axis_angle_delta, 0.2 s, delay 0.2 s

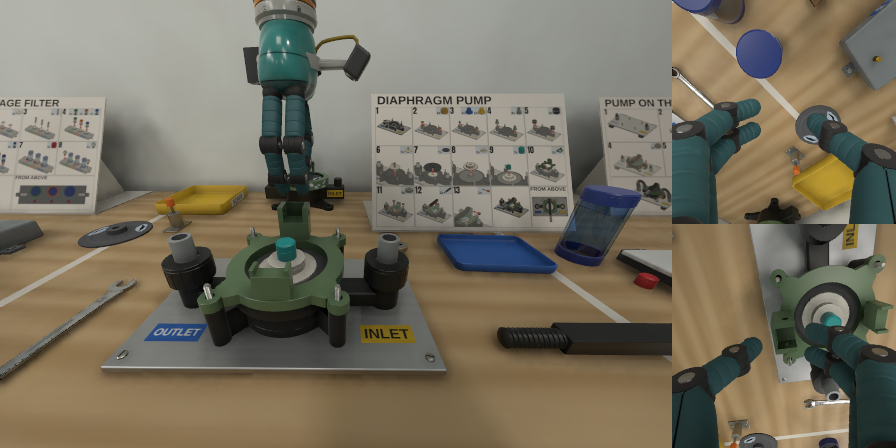R 480 48 149, -3 -1 -100, -100 9 3, 37, tips 0 -28 145, 12 26 147, -12 26 147. L 459 474 206, 0 -1 -100, 72 70 0, 40, tips 0 29 145, 12 -28 147, -12 -28 147. Base. Head 0 25. Camera 200 0 215, 91 0 -42, 0 -100 0

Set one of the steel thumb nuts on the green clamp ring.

right position: 1.1 -9.7 2.9; rotation: -0.01 -0.04 -1.00 14.5; gripper: 3.9; thumb: 0.0 -0.1 0.0; index: 0.0 0.2 0.0; middle: 0.0 0.2 0.0
left position: 0.0 0.0 0.0; gripper: 4.0; thumb: 0.0 -0.1 0.0; index: 0.0 0.0 0.0; middle: 0.0 0.0 0.0
base: 0.0 0.0 0.0
head: 0.1 0.0
